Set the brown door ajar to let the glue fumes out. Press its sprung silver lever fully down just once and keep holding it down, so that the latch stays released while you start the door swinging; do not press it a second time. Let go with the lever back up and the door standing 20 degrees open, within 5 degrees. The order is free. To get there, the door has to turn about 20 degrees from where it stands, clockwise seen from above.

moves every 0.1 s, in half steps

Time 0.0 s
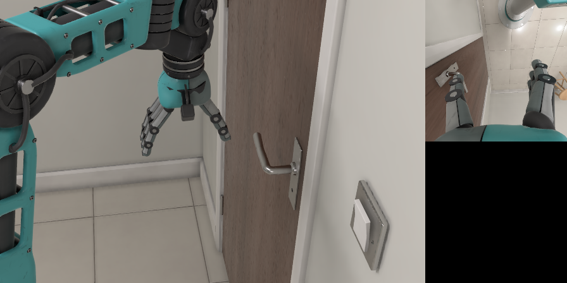C538 R487650446500600500401500484106t500436622i519562623m500562623r481562623

hold
R504510513501500496500t500503500i500496500m500496500r500496500
R508526533504500488500t500507500i500493500m500493500r500493500
R515542553503502478500t500510500i500491500m500491500r500491500
R524554562502502468500t500510499i500490499m500490499r500490499
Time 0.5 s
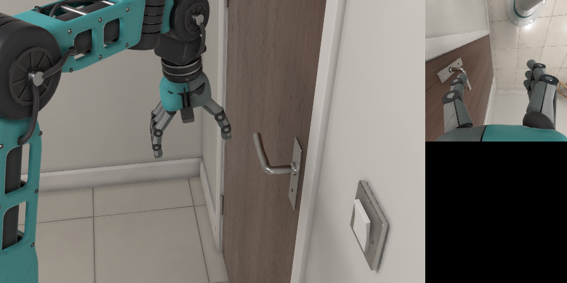C538 R490656454511599501402511485095t500444622i519554624m500554624r481554624

R530556563501502464500t500509499i500490499m500490499r500490499
R531550555501502462500t500508500i500489500m500489500r500489500
R532544549499500462500t500507500i500489500m500489500r500489500
R530538545497500463500t500506500i500489500m500489500r500489500
R531536543495500463500t500507500i500495500m500495500r500495500
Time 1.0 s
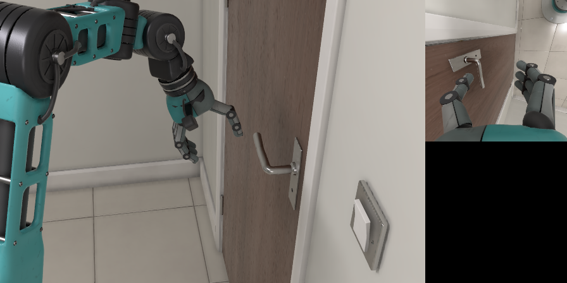C538 R499668467543590500411543485068t500454622i519538623m500538623r481538623

R531532541495500461500t500508499i500496500m500496500r500496500
R529530540495500461500t500509499
R525530542495498463500t500505500i500494500m500494500r500494500
R523530541497496463500t500499500i500499500m500499500r500499500
R522530543497496463500t500501500
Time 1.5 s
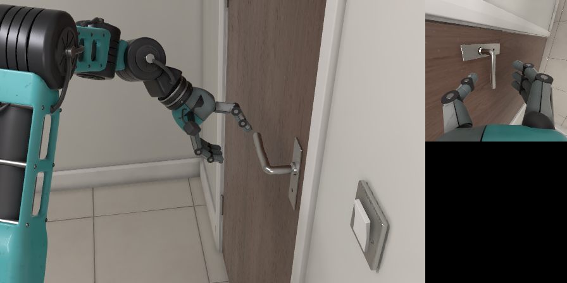C538 R506676478571570498431570481058t500461622i519534623m500534623r481534623

R520534545497496463500t500503500i500499500m500499500r500499500
R518540549497494461500i500501500m500501500r500501500
R512536544500494468500
R507532535501496476500
R505522521500498484500
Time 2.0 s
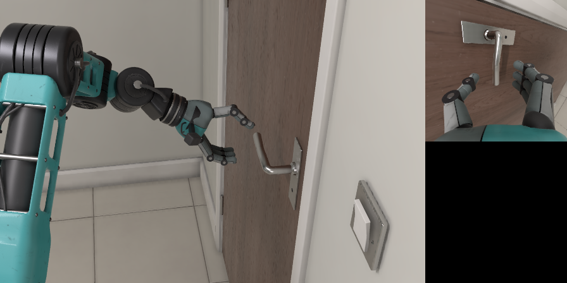C538 R510685489588548500454586478056t500464622i519534623m500534623r481534623

hold
hold
hold
R514504498t500502500i500498500m500498500r500498500
R529510496500498500500t500505500i500494500m500494500r500494500
R541518497t500509500i500491500m500491500r500491500
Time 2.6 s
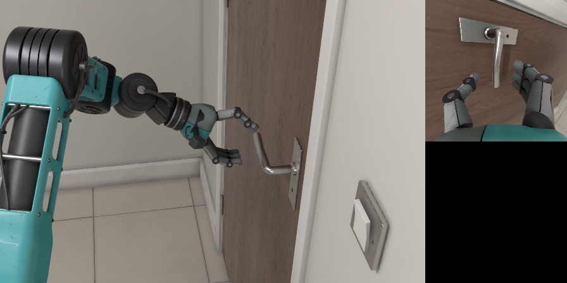C538 R513686489589546501455586477053t500465622i519533623m500533623r481533623

R545522498t500511500i500489500m500489500r500489500
R546526500t500512500i500489500m500489500r500489500
R540528499t500507500i500496500m500496500r500496500
R533528498t500508498i500496499m500496499r500496499
R523528497t500501500i500499500m500499500r500499500
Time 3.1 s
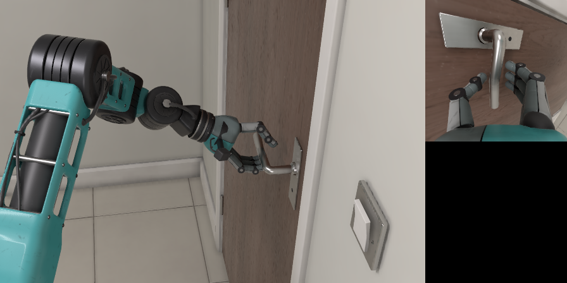C538 R524693489589546501455586477029t500478622i519521623m500521623r481521623

R515526496t500504500i500495500m500495500r500495500
R507528495t500507499i500497500m500497500r500497500
R501530494494498499500t500518494i500491498m500491498r500491498
R501530494486494500500t500501500i500499500m500499500r500499500
R501530492482494500500t500504499i500497500m500497500r500497500
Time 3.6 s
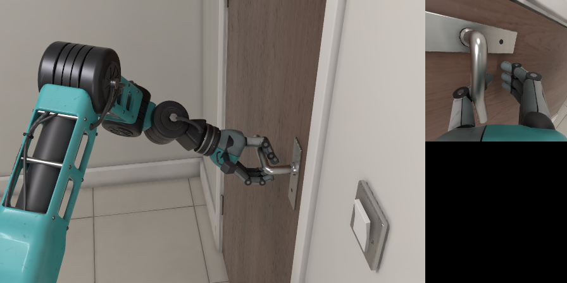C538 R526700488589546501456585472012t500487619i519515622m500515622r481515622

R500530488482494500500t500493503i500502501m500502501r500502501
R500530486480492499500
R502528482480492501500t500494502
R503526478480494501500
R503524476482494500500
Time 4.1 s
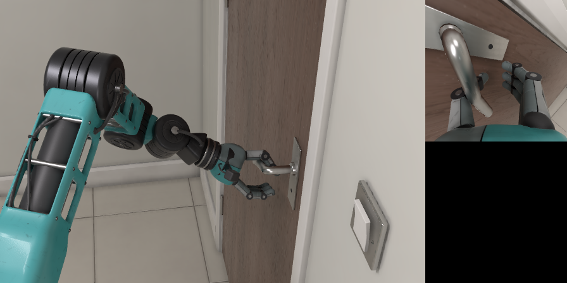C538 R526707484589546498458578455023t500479622i519516623m500516623r481516623

R505520480486496500500t500501500
R504514484490496501500t500502500
Rt500503500
Rt500505500
Rt500506500
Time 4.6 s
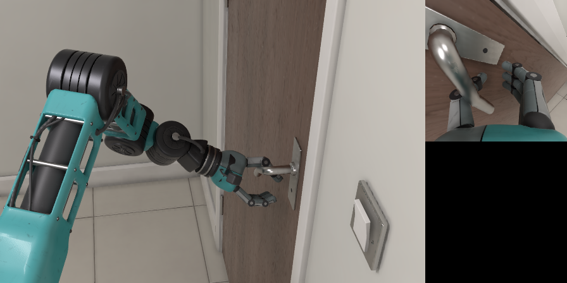C538 R527709482589546497459575447025t500477622i519516623m500516623r481516623

Rt500507499
R501506492t500508499
R495508491500502500500t500509499
R487508492
R475508491500504500500t500509499
R463508489500506500500
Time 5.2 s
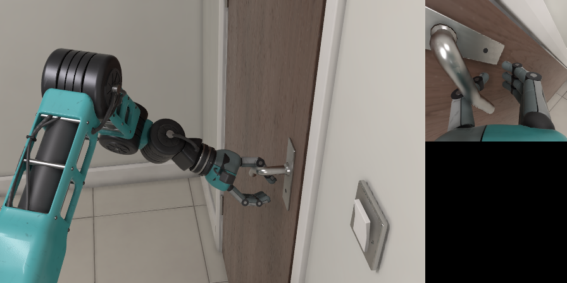C538 R523709482588547494457574448021t500480622i519516623m500516623r481516623

R449508489500508498500t500508499
R441510490500508498500
R437510491500510500500t500508498
R433510491500510500500
R430508494500510500500
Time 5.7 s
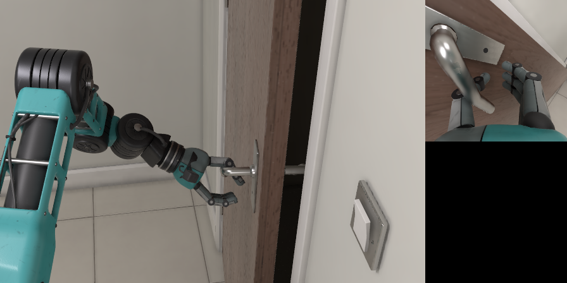C538 R507709481587547487453574452019t500482621i519516623m500516623r481516623

R428506498498510500500t500507499
R427502504500510498500
R428496510504510499500
R431492515510510499500t500504500
R435488519512510500500
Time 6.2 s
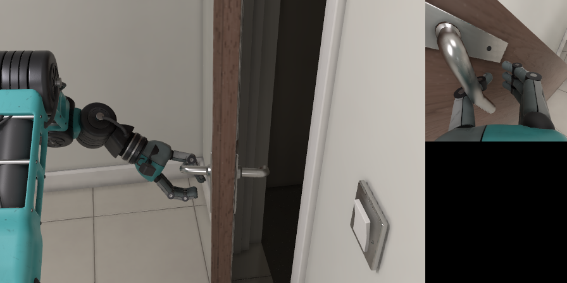C538 R488707484586548481448576460015t500486621i519516623m500516623r481516623

R441486520514508500500t500501500
R445486521516508498500t500499500
R453486520518508498500
R457486520518506498500t500498500
R463484519518504498500
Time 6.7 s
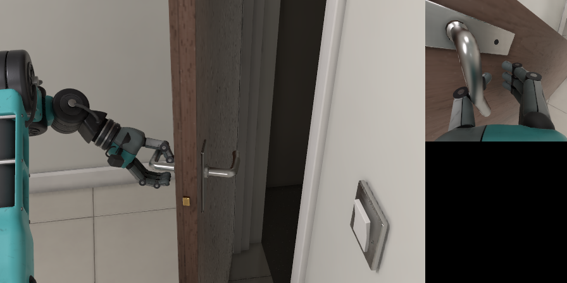C538 R475703489585550483447581475017t500484621i519516623m500516623r481516623

R470484516519504496500t500498500
R476486513517504496500
R483488510514504498500t500498501
R487490508514502498500
R491490507514500498500
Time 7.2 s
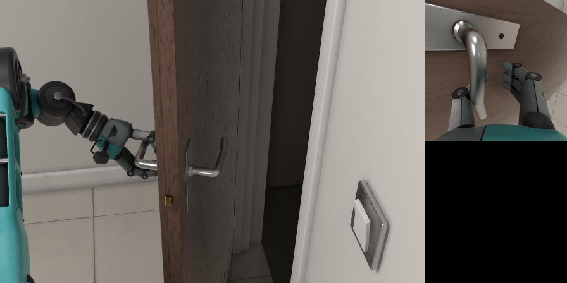C538 R470700492586550488449585489020t500482622i519516623m500516623r481516623

R497488506516500498500
R499488504517500496500
R499494504512500498500
R500498502
hold
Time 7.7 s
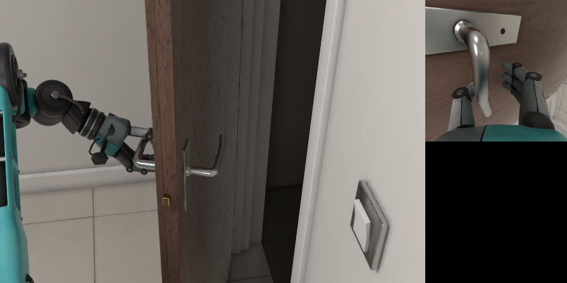C538 R470698493586550493450586498020t500482622i519516623m500516623r481516623

hold
R498492500492500501500t500499499i500502500m500502500r500502500
R496484499487498504500t500496499i500505500m500505500r500505500
R492482501491496505500t500492500i500508500m500508500r500508500
R492480503499494504500t500489500i500510500m500510500r500510500
R490480503504494503500t500488500i500511500m500511500r500511500
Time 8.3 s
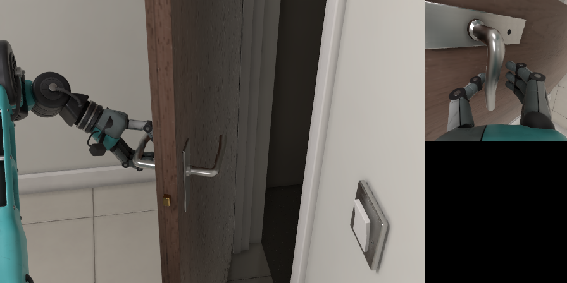C538 R469694494585552492447585492033t500476622i519524623m500524623r481524623

R488480502506494503500t500487500i500512500m500512500r500512500
R484480502506494503500t500487500i500512500m500512500r500512500
R480480501505492505500t500489500i500510500m500510500r500510500
R470476500507490507500
R462470497511488508500
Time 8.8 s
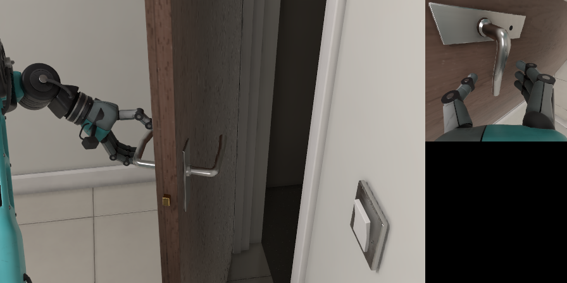C538 R464690494584555500445583492062t500461622i519538623m500538623r481538623

R454454494515482508500
R448436493515478510500
R445424492517474510500
R442422494517474510500
R450434493515478508500
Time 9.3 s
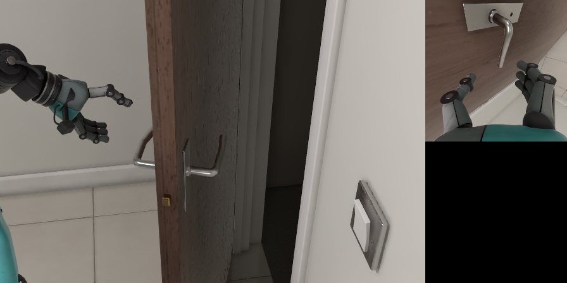C538 R449672493575560526439579493066t500458622i519540623m500540623r481540623

R464452495511484506500
R482474498505490505500
R494492499502496502500
hold
hold
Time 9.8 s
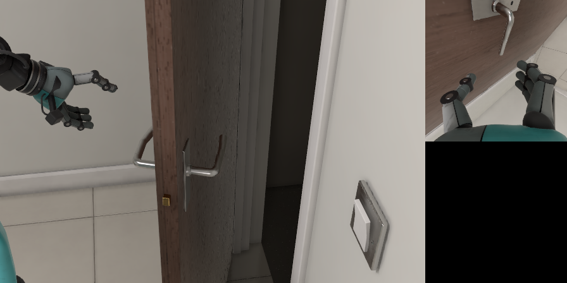C538 R444666492571561535437577492066t500458622i519540623m500540623r481540623

hold
hold
hold
hold
hold
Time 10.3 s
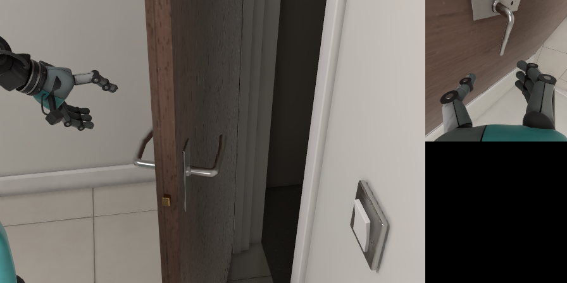C538 R445666492571561535437577492066t500458622i519540623m500540623r481540623

hold
hold
hold
hold
hold
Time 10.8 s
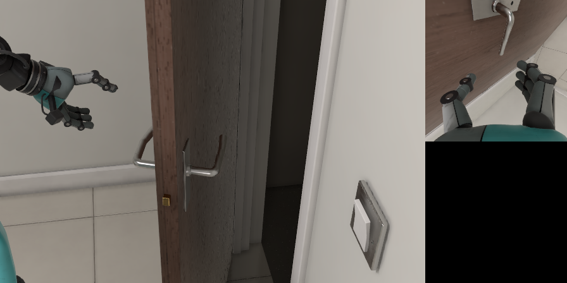C538 R445666492571561535437577492066t500458622i519540623m500540623r481540623

done
